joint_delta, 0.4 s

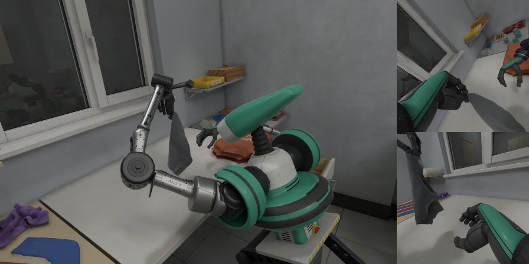R joints 74 64 -38 116 109 -47 27, 535 -87 948, -16 77 -62, 89 39 25, 39, tips 15 20 124, 21 74 126, 4 75 125, -12 75 122, -27 77 109. L joints 144 47 -70 96 99 -79 23, 535 94 1166, 25 -16 -95, -77 56 -30, 0, tips 15 -52 120, 22 -57 125, 4 -50 123, -13 -50 122, -28 -52 110. Torso joints 87. Base. Camera -306 691 1442, 70 -62 -35, -69 -72 -9

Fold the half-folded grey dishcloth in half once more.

R512507485500508507496499t500500500i500500500m500499500r500500500l500499500 L444497546445597510328500t503484491i498516493m501502498r500500500l500500500 B500500500
